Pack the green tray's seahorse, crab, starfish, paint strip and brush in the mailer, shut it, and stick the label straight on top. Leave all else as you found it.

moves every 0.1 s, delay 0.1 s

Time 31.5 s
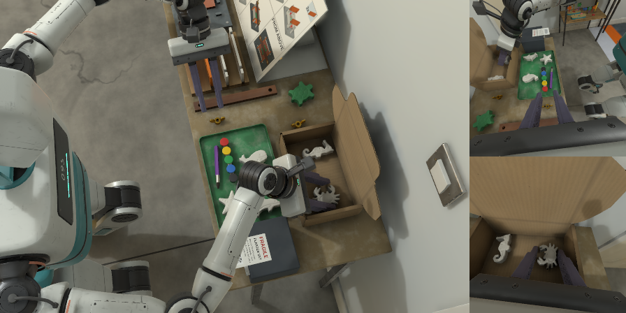C569 R551801340565576509514500401052e473765269 L482784388515578439403500476029e412764462

R496453500500499501514
R479464499500495501500
R462480498500491501500
R452493495500489501500
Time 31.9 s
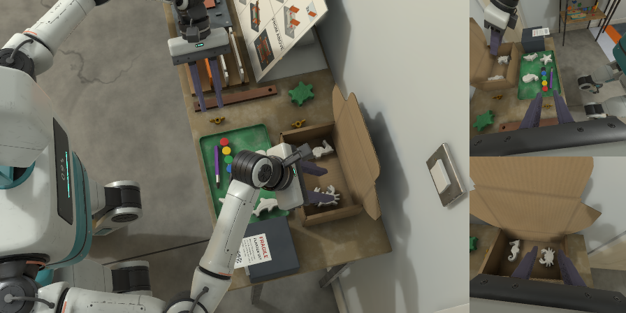C569 R542786340563576513521500402052e473759265 L482784388515578439403500476029e412764462

R448500496500488501500
R447502496499488501500
R446503496499487502500
R446503496500487502500
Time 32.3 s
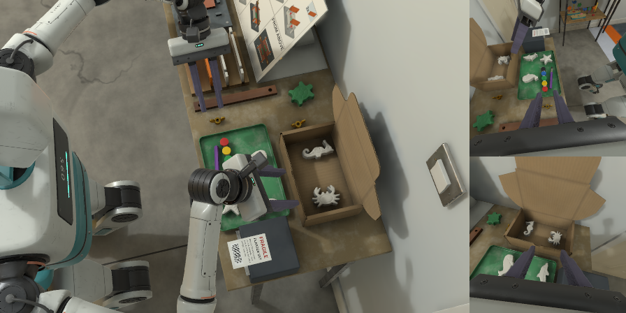C569 R519785338559577524538500408066e470762252 L482784388515578439403500476029e412764462

R447505496500488502500
R452512496499489502500
R459519497499491502500
R472526498
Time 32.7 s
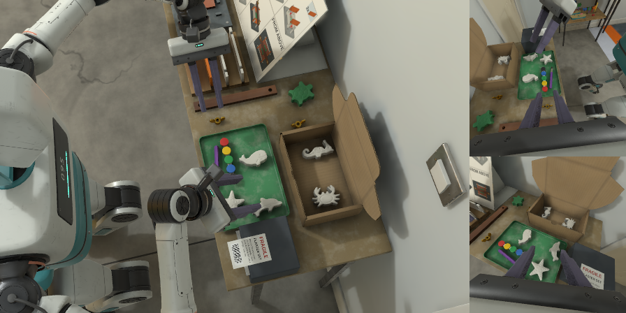C569 R499790336553578533553500415066e466765244 L482784388515578439403500476029e412764462

R485527499
R494518500
hold
hold
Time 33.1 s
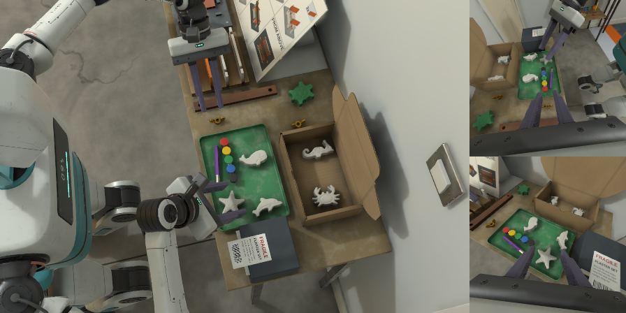C569 R495797336553578533554500416066e465769242 L482784388515578439403500476029e412764462

R500500500
R500501500500499500500
R500510500
R501519500500499500500
R501520500
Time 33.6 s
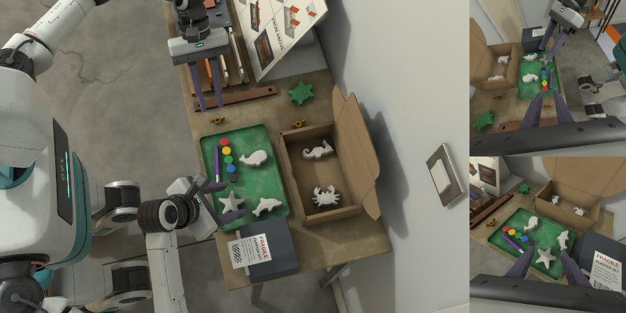C569 R495800336552578534554500416066e464771241 L482784388516578439403500476029e412764462

R500516500500500500495
R500510500
R500506500
hold
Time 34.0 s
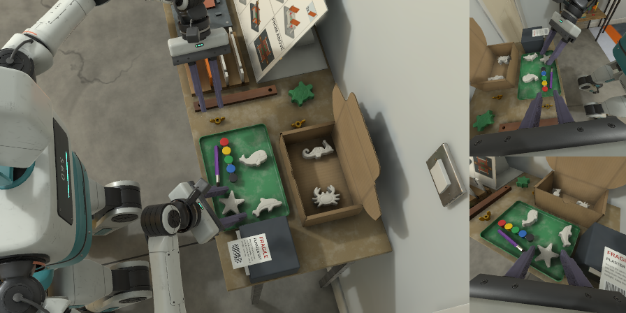C569 R495806336552578534555500416066e462774241 L482784388516578439403500476029e412763462

R499501500500500500495
hold
R499501500500500501495
hold
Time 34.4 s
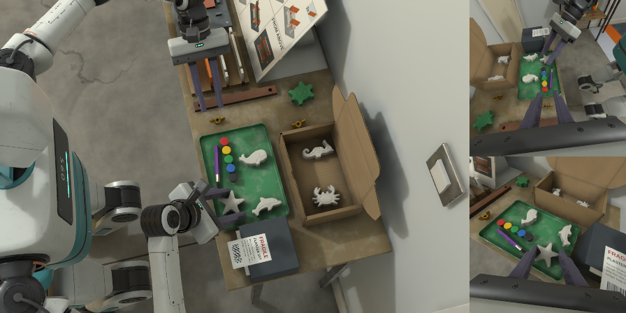C569 R495807336552578534555500416057e462774241 L482784388516578439403500476029e412764462

R500501500500500501495
hold
R500501500500500500504
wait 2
R500489500500499501500
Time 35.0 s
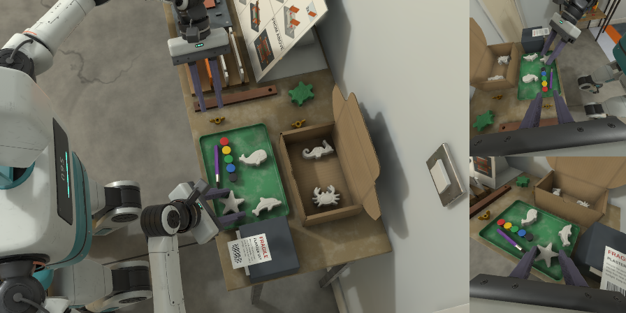C569 R495807336552578534555500416056e462774241 L482784388516578439403500476029e412764462

R500475501500498501500
R501460502500496500500e507477501
R505456503500493500500e506474500
R519464507500491500500
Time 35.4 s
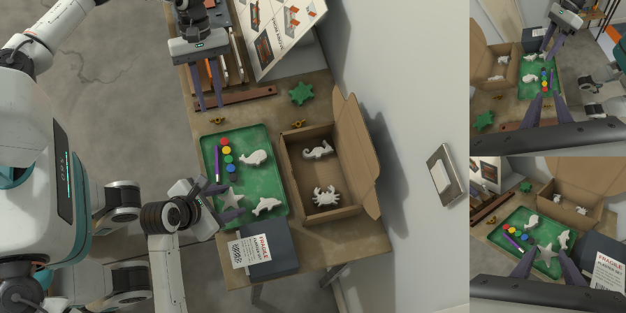C569 R495794336550578536558500419056e465766241 L482784388515578439403500476029e412763462

R534478512501491500500
R543490515501491499500
R546497516501491499500
R547501516500492499500
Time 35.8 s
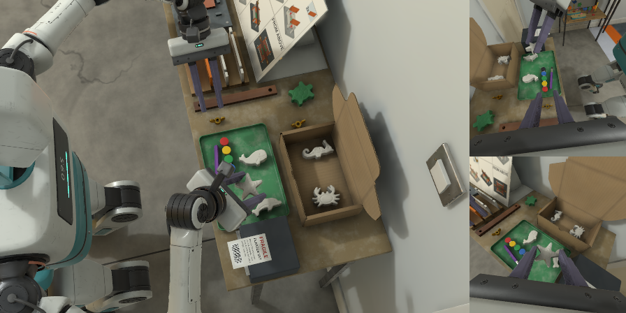C569 R510786342544579543569501428056e467763246 L482784388516578439403500476029e412763462

R547501516500492499500
R547501516500492499500
R548501515501492499500
R547501515501492498500
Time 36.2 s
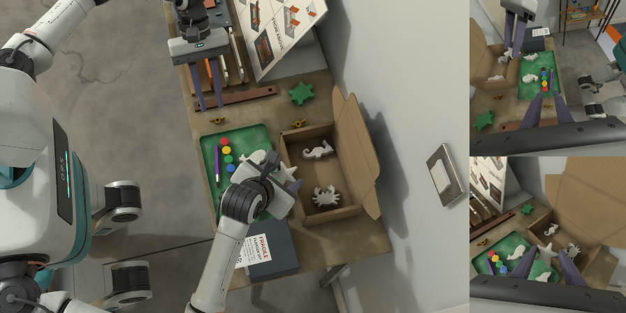C569 R531786349538579548578501438056e471762257 L482784388516578439403500476029e412763462

R545501515500493498500
R538501513500494499500
R530501510500496499500
R517501505500498499500
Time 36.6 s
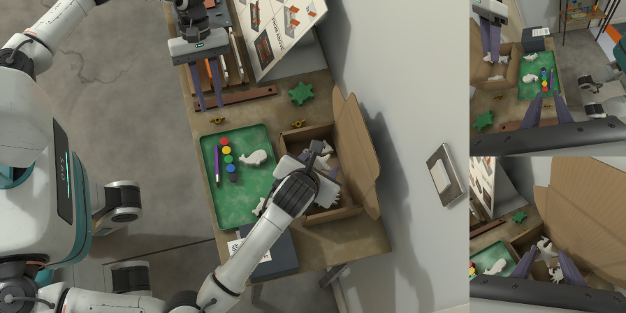C569 R548786354532579553584501446056e473757273 L482784388516578439403500476029e412763462

hold
R501500500
hold
hold
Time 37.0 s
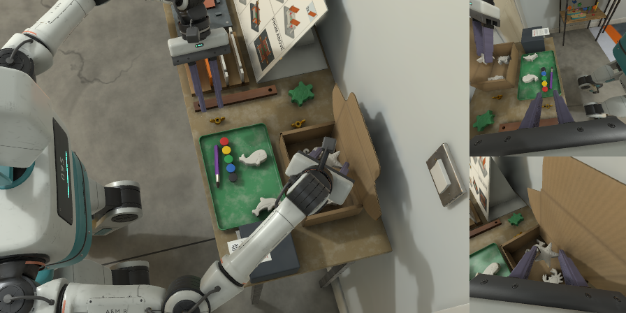C569 R551786355532578553585501447056e473756274 L482784388515578439403500476029e412763462

R500511500
R500523500500501500500
R500532499
R500533500
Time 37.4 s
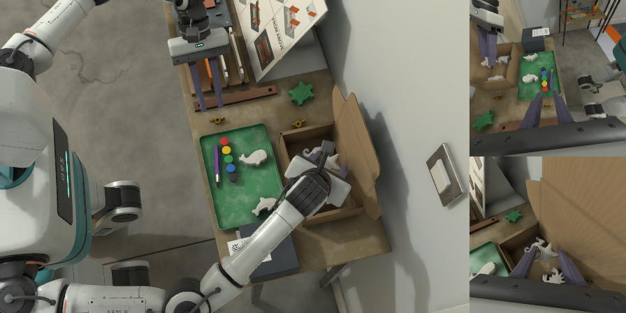C569 R551795355533578553585500447056e473761273 L482784388515578439403500476029e412763462

R500530500
R500525500
R500517500
R500510500500500500510
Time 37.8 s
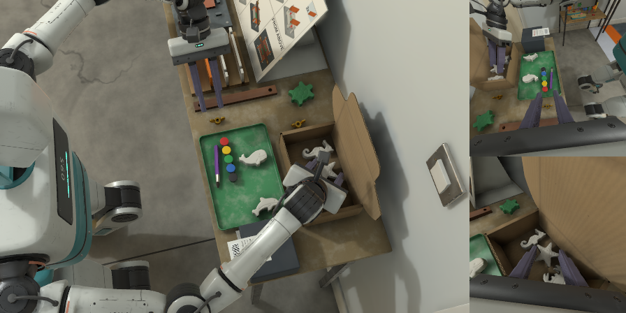C569 R551806355533578553585501447056e472767272 L482784388515578439403500476029e412763462

R499505500500500500507
hold
hold
hold
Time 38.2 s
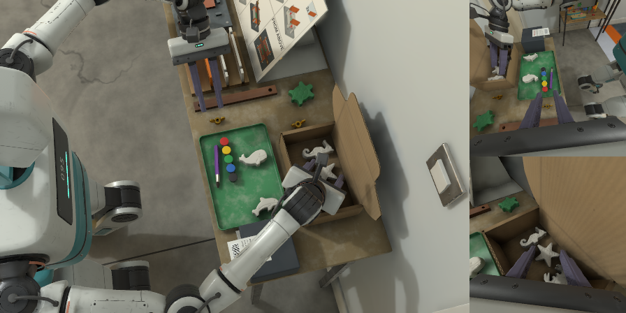C569 R551807356533578553585500447063e472767272 L482784388516578439403500476029e412763462

hold
R500488500 L504501487
R500474500 L509502474
R501460500 L513503463500501500500
R500454498500500500471 L515503458500501500500
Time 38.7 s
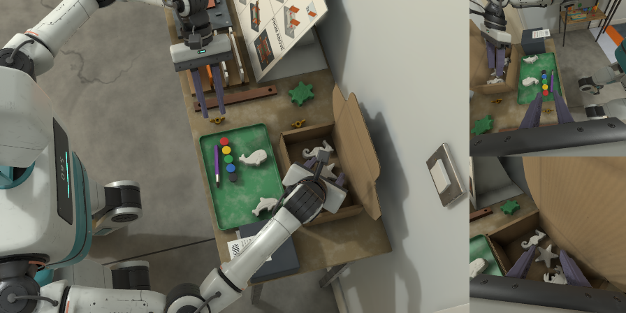C569 R551800355533578553584501446063e473762272 L485785380515578439403500476029e419764457

R499454489501500499500 L515504455
R498460477502500499500 L515506456
R497466467503500498500 L513513460500501500500
R495471462504499498500 L511520468
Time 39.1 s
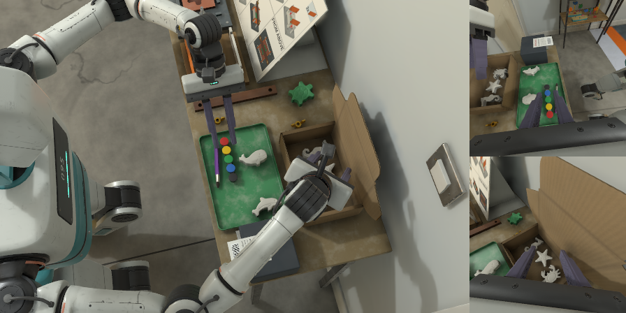C569 R550781349534577554584500446051e473756265 L491787361514578439403500477029e432765446

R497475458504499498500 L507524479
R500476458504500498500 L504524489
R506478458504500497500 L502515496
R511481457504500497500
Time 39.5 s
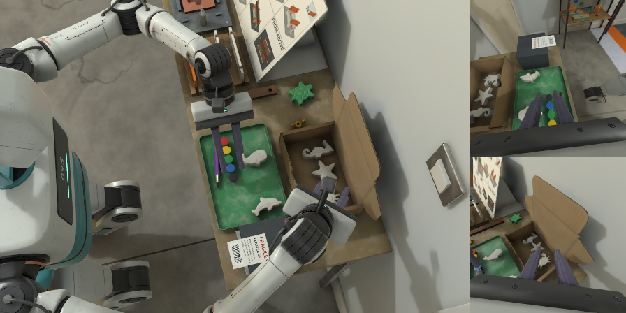C569 R550770330537572559584500446034e470755250 L494797353513578439402499478029e434770443

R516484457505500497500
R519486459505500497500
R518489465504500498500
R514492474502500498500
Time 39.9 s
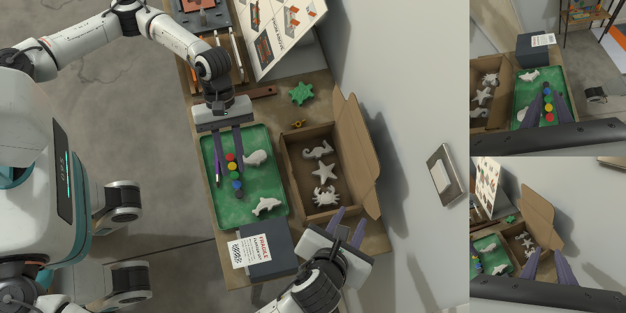C569 R557763312540566564585500447034e468753245 L494797353514578439403500478029e434770443

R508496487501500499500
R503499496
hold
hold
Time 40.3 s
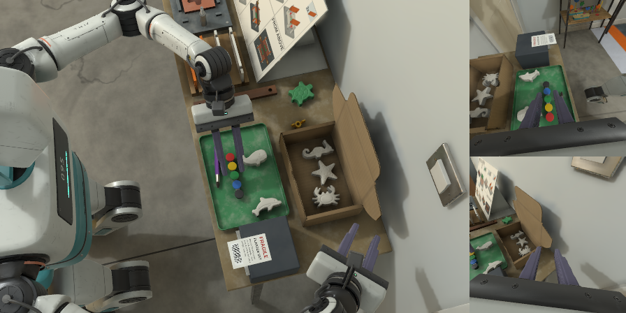C569 R560761307540564565585500447034e468752245 L494797353514578439403500478029e434770443

L503500492499499500504
L506500485
L505501488
hold
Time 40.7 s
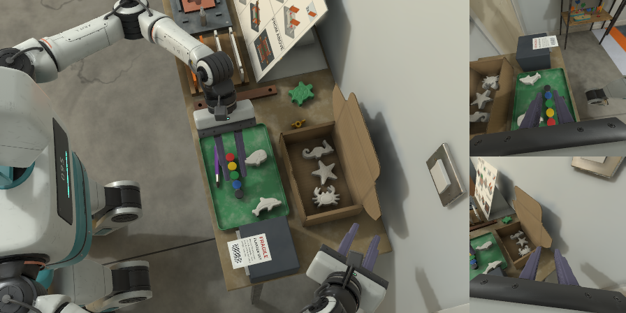C569 R560761307541564565585500447034e468752245 L496797349514577438403500477033e436770440

hold
hold
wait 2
L500510500
L500520500
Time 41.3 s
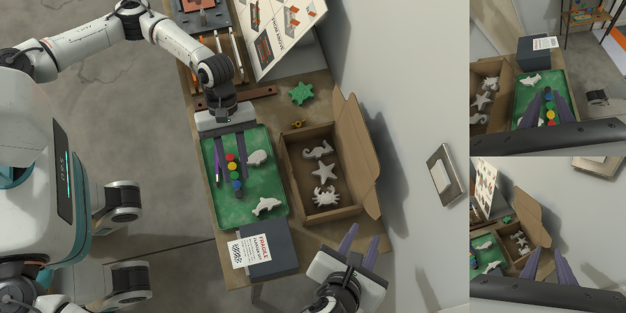C569 R560761307541564565585500447034e468752245 L496798349515577438403500477033e436771440

L500521500
L499516500500500500496
L500510500
L500506500
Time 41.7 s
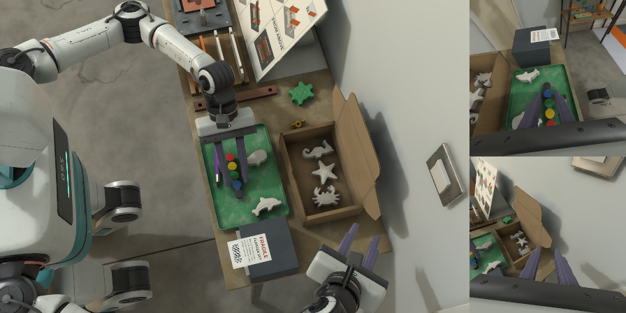C569 R560761307541564565585500447034e468752245 L496806349514577438403500477033e434774441

L500503500
L500501500500500500496
hold
L500501500500500500496
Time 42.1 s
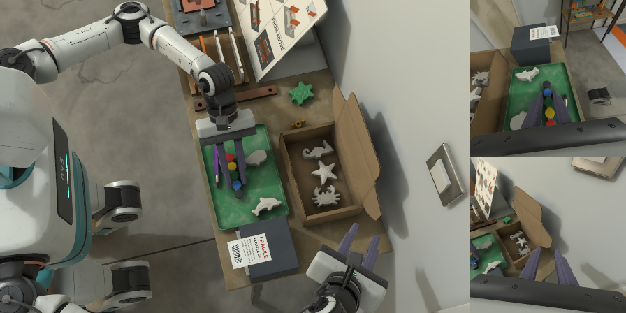C569 R560761307541564565585500447034e468752245 L496807349514577438403500477025e434774441

hold
L500501500500500500496
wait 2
L500488500e502490502
L500473500500498500500e504484502
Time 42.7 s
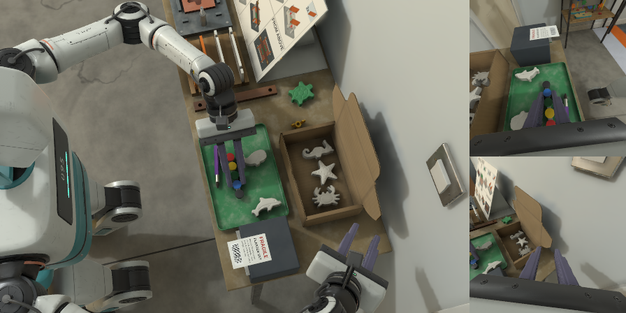C569 R560761307541564565585500447034e468752245 L496806349514577438403500477021e434773441

L503459500500493500500
L508455501500489500500
L523465504500486500500
L539480507500484500500
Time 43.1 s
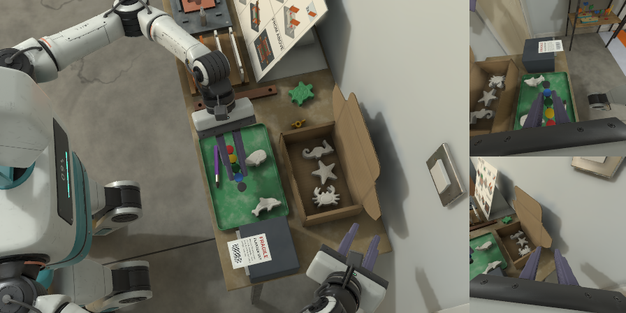C569 R560761307541564565585500447034e468752245 L499789349522577440406500465021e437764440

L549492508500484500500
L553498508500484499500
L554500509500484499500
L554500510500484499500
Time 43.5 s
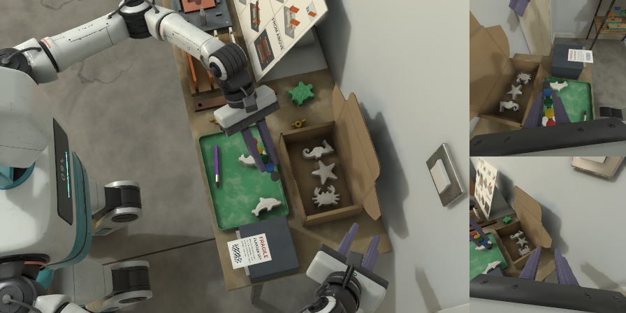C569 R560761307541564565585500447034e468752245 L520786353535578447417499444021e443760432

L553501510500484499500
L551502509500485499500
L544501508500487499500
L534500506501490499500
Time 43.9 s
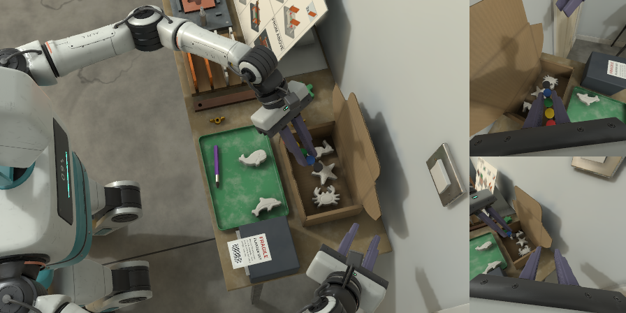C569 R560761307541564565585500447034e468752245 L542786357545577456432499427021e449755420

L519500504501494499500
hold
hold
hold
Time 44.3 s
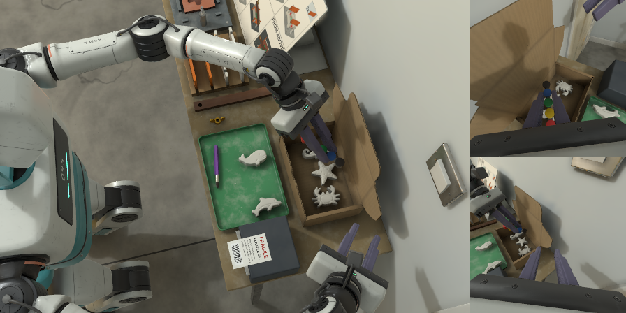C569 R560761307541564565585500447034e468752245 L549786358549577460437500422021e450754416

hold
hold
L502513500500498500500
L503526501500496500500
R500500500 L502532501500497500500
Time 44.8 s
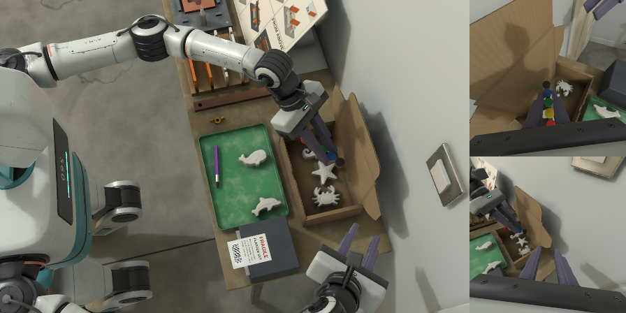C569 R560761307541564565585500447034e468752245 L549790358550578461439500421021e450757417

L501530501
L500523500
L500513500500500500510
L500505500500500500507
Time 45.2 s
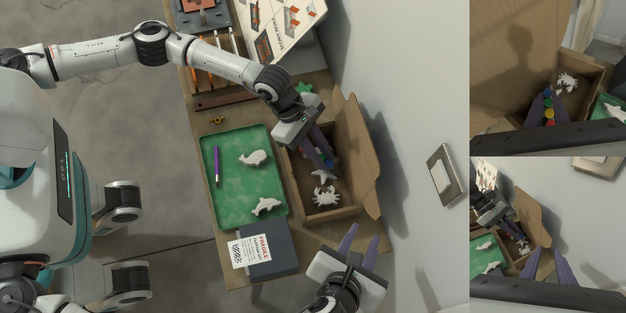C569 R560761307541564565585500447034e468752245 L550802358550578462440500420021e450762418

hold
hold
hold
L500500500
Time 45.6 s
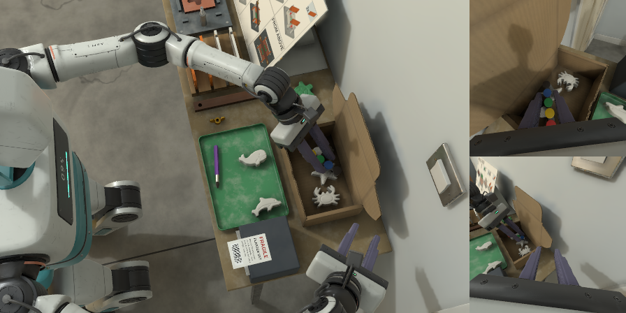C569 R560761307541564565585500447034e468752245 L550802358551578462440500420028e450762418

hold
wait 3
L500485500
L499470500
L493460500500502500500
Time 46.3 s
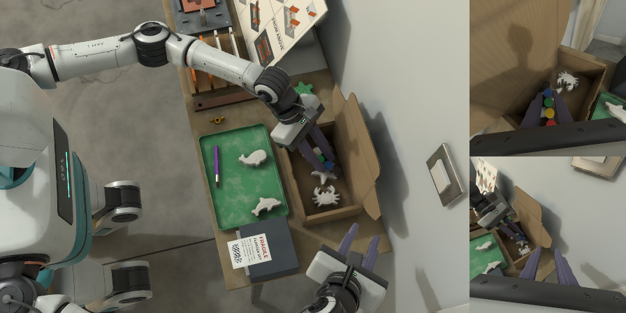C569 R560761307541564565585500447034e468752245 L550798358551577462440500420028e450759417

L484462500500506500493
L471476501500512500500
L460492500500517500500
L455501501500518501500
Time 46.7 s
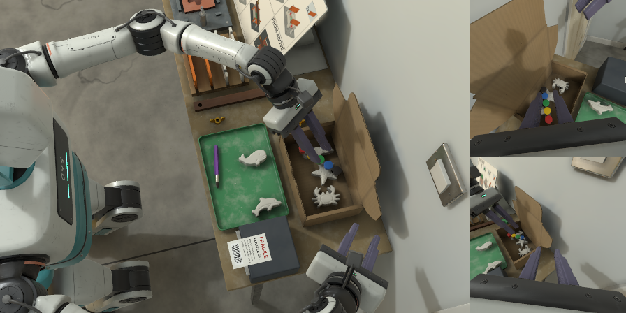C569 R560761307541564565585500447034e468752245 L540785359546577456431500428022e447756426

L453503500500519501500
L453502500500519501500
L453502501501519501500
L453502501501520501500
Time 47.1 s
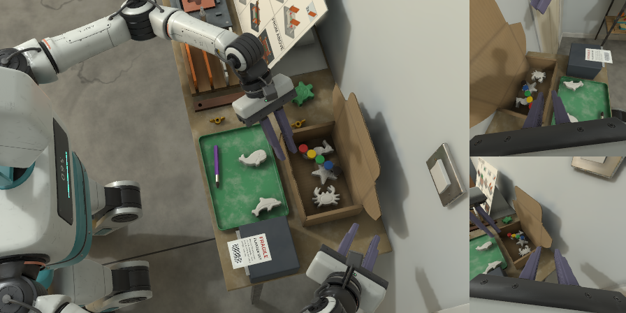C569 R560761307540564565585500447034e468752245 L520785359532578446414501450021e440760437

L453503501500520501500
L453503501500519501500
L453504501500519501500
L455511501500517501500
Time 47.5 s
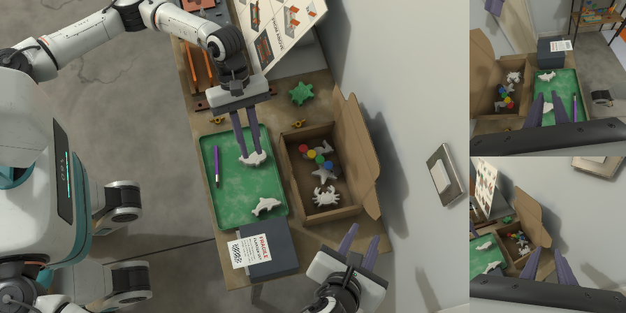C569 R560761307540564565585500447034e468752245 L500786359516578440403501476021e435763444

L459520502500515501500
L472526501500509501500
L486527501
L495518500
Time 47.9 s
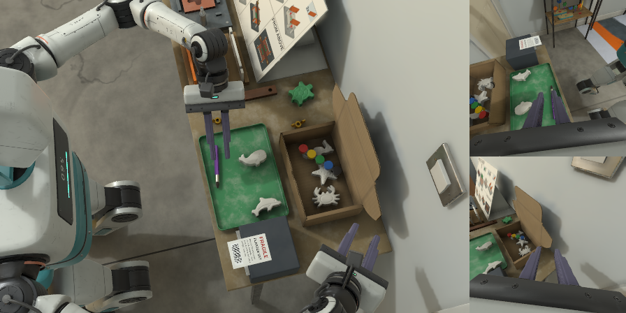C569 R560761307541564565585500447034e468752245 L485795360505578438400501493021e429770448

hold
hold
hold
L499510500
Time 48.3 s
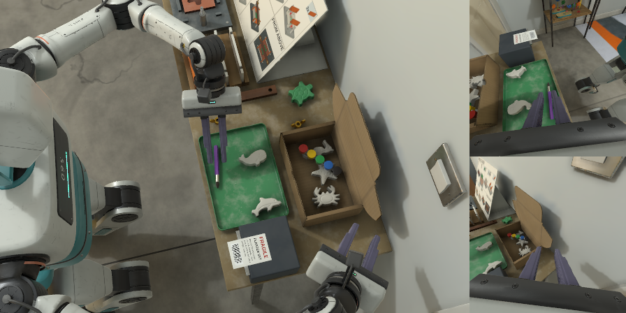C569 R560761307541564565585500447034e468752245 L485798360505578438400500493021e428770448

L498520500
L498521500
L499516500500499500495
L500510500
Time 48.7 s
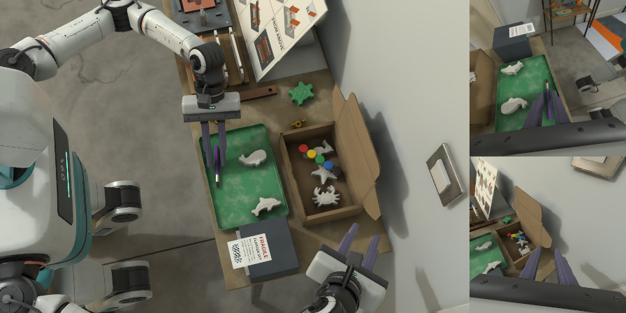C569 R560761307541564565585500447034e468752245 L484806360505578438400500492021e426774449

L500506500
hold
hold
L500502500500500500495
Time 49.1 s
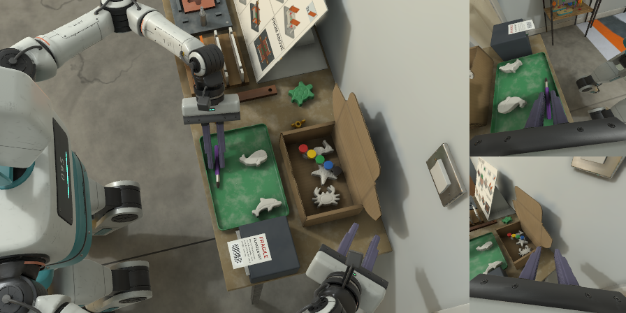C569 R560761307541564565585500447034e468752245 L484807360505578438400500492016e426774449

hold
L500502501501500500497
hold
L501502500500500501497
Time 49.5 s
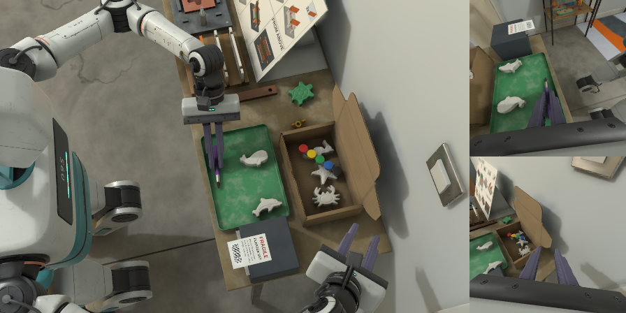C569 R560761307541564565585500447034e468752245 L484807360505578438400500492010e426774449

hold
hold
L500489501501499500500
L501475501501497500500
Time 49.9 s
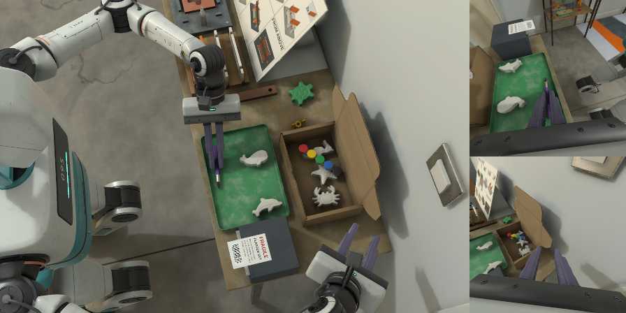C569 R560761307541564565585500447034e468752245 L484805360505578438400499492010e426774449

L503461500500493499500
L507456499500489500500
L520464497500485500500
L535477493500484500500
